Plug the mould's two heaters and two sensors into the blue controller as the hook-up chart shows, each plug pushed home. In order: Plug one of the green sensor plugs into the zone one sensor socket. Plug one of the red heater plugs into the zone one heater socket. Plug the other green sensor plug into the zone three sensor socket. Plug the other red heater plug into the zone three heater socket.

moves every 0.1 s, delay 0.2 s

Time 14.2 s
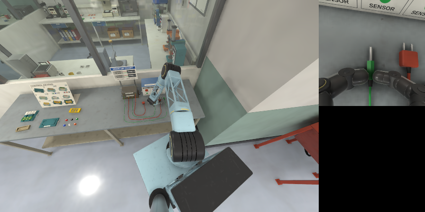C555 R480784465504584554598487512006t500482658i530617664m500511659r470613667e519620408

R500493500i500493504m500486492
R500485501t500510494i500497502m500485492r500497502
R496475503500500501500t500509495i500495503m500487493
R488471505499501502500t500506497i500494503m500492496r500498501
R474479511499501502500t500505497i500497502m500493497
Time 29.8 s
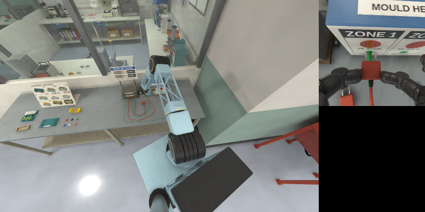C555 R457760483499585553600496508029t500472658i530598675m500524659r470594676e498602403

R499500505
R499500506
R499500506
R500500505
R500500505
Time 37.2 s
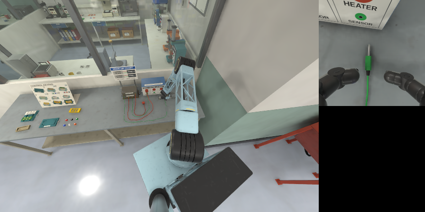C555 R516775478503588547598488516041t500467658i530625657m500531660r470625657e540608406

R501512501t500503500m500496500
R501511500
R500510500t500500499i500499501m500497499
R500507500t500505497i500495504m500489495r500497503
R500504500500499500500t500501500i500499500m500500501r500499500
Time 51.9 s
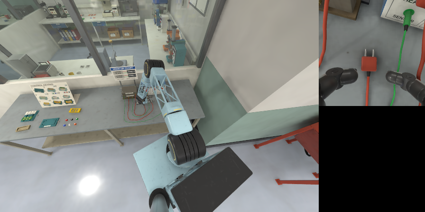C555 R446775459495588546595490530048t500464658i530625657m500535660r470624657e489608401

R501516500
R501510500
R500504501
hold
hold
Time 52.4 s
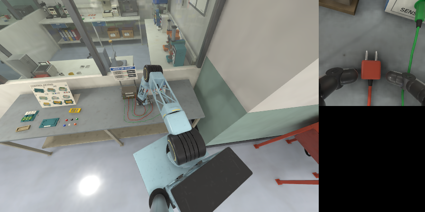C555 R445784461495589546595489530048t500464658i530625657m500535660r470624657e487617401

Rt500502501m500496500
R500499500t500504501m500495500
Rt500504500m500495500
R500499500m500495500
Rt500505500m500495500
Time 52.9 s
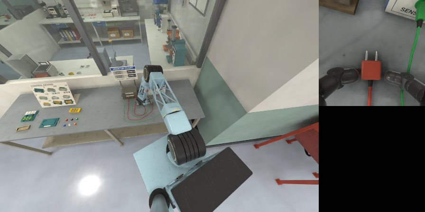C555 R445784461495589546595490530042t500466658i530625657m500531660r470624657e487617401

Rt500505500m500495500
Rm500495500
Rt500502499i500499501m500495498r500500501
Rt500509496i500495504m500484493r500496504
Rt500516492i500493506m500474485r500493506
Rt500518491i500493506m500471483r500493506
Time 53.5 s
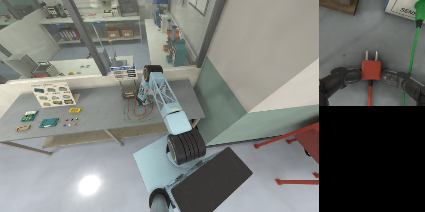C555 R445784461495589546595489530033t500470658i530625657m500526661r470625657e487617401

Rt500519491i500492506m500472484r500492506
Ri500492506r500492506
Ri500492506r500492506
Ri500507495m500472485r500507494
Ri500513489r500514488
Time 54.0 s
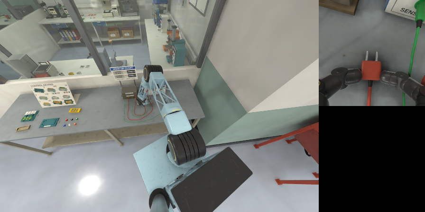C555 R445784461495589546595489530029t500471658i530614665m500524659r470615665e487617401

Ri500510491r500515488
Ri500508493r500510492
Rr500503498
Rr500499501
hold
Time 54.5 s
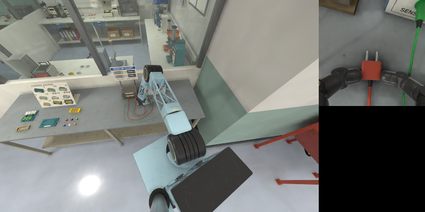C555 R445784461495589546595489530029t500471658i530624658m500524659r470628654e487617401

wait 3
R500492500
R500482500
R500467500500501501500
R501457499500502501500
R501448500500502501500
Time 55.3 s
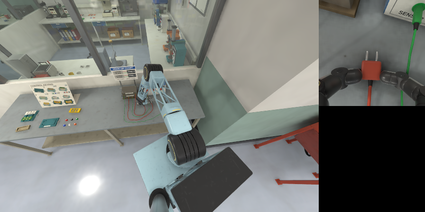C555 R445781461495588546595490530029t500471658i530627655m500524659r470627655e488614401

R500445500499502500500
R500443500499502500500
R504446501499503501500
R519457507499504501500
R536472514499505501500
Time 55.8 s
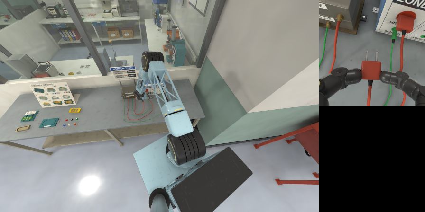C555 R446755461495588547596491527029t500471658i530627655m500524659r470627655e488590397

R548487519499506501500e532487504
R553496520499506502500e537496508
R555501520499505502500e537500509
R554503520499505502500e535503509
R552510521e535510510
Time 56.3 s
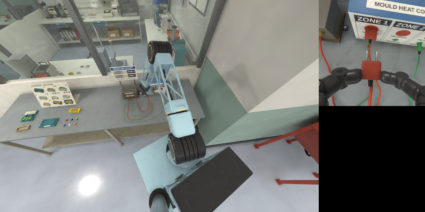C555 R464742468497589546598494518029t500471658i530627655m500524659r470627655e500577396

R550517521500502501500e535517511
R548523521500501500500e535524512
R546525520
R544526520
R540524520
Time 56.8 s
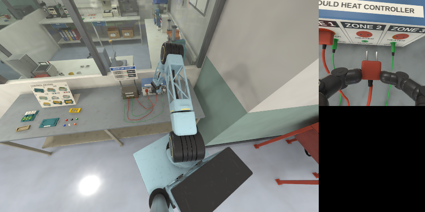C555 R490749479498589545599496513029t500471658i530627655m500524659r470627655e518584401

R526518519
R512512516
R502505510
R500502504
hold
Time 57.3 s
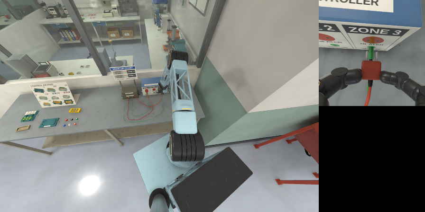C555 R507760488498589545599496513029t500471658i530627655m500524659r470627655e526596405

R500500500
hold
hold
R500500500
R500500502
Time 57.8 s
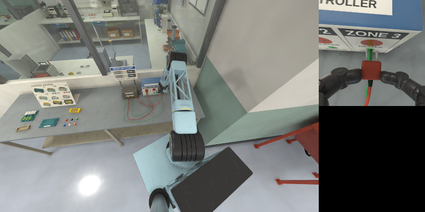C555 R507760490498589545599496513029t500471658i530627655m500524659r470627655e525597405

R499500504500499500500
R498500505
R499500505500499500500
R499499506
R500499506
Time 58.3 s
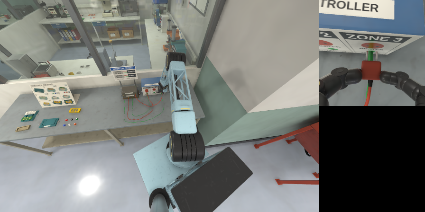C555 R506760491497589545599496514029t500471658i530627655m500524659r470627655e524598405

R499500505
R499500505
R499499505
R499499505
hold
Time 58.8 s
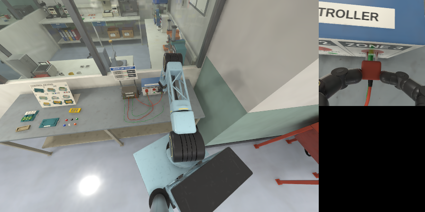C555 R506760494497589545599496514029t500471658i530627655m500524659r470627655e519599405

hold
hold
R500499503
R499499505
R499499507
R499500508
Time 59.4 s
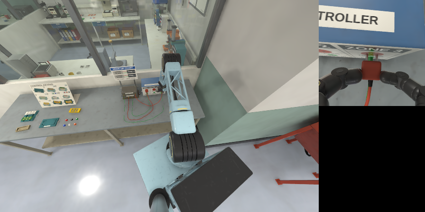C555 R506760495497589545599496514029t500471658i530627655m500524659r470627655e517599405

R498500508
R498499507
R498499509
R498500511
R498499510
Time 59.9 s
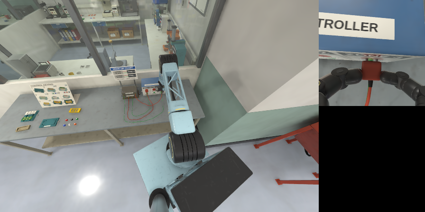C555 R506760498497589545599496514029t500471658i530627655m500524659r470627655e512601405

hold
R499499505
R499499503
R500499501
R500499499
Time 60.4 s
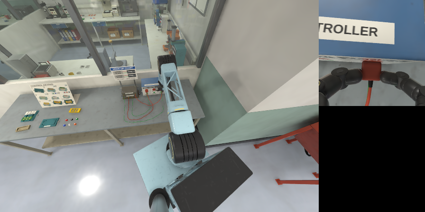C555 R505760499497589545599496514029t500472658i530627655m500524658r470627655e510602405

R500500499
R499500499
hold
hold
Rt500510496m500484494
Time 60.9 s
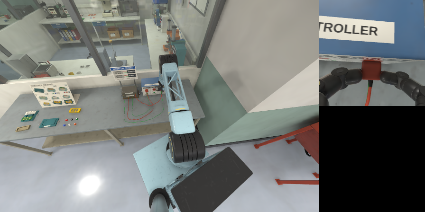C555 R506760498498589546599496514029t500472658i530627655m500524659r470627655e512601405

R500500500t500501500m500499500
Rt500499500m500499500
R500500500m500500499
R500500500t500499499m500500499
R500498499
R501491496t500495500m500504500
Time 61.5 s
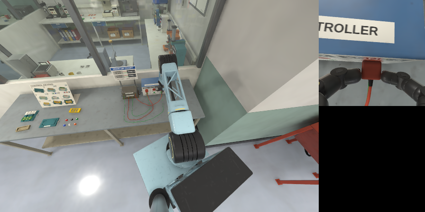C555 R506760498498589545599496514033t500470658i530627655m500526659r470627655e512601405

R502484491t500492501i500499501m500509501r500499501
R504476482501500500500m500509501
R505473473502500500500t500497500i500498501m500505501
R506470467i500499501r500499501
R505469465502500501500
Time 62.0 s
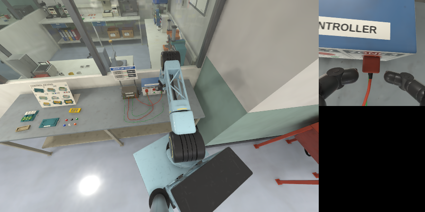C555 R506755494498589546599495514046t500463659i530626656m500533660r470626656e518594404

R503471466
R504474469501500501500
R503481477501500501500
R502487484
R501494492500500501500
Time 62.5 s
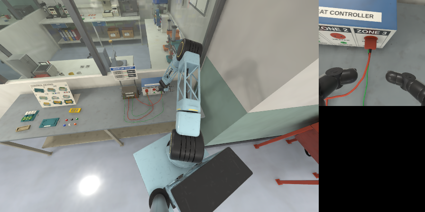C555 R508739478498587550599495513048t500463658i530625656m500535660r470625657e541577398

hold
hold
R501500500
hold
hold
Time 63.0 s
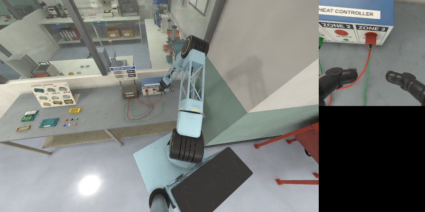C555 R509735473497586550599496513048t500463658i530625657m500535660r470625657e546574396

hold
hold
hold
hold
hold
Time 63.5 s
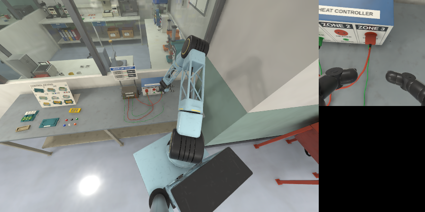C555 R509735473497586550599496513048t500463658i530625657m500535660r470625657e546574396

hold
hold
hold
hold
hold
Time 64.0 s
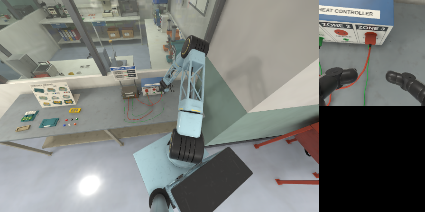C555 R509735473497586550599496513048t500463658i530625657m500535660r470625657e546574396

done
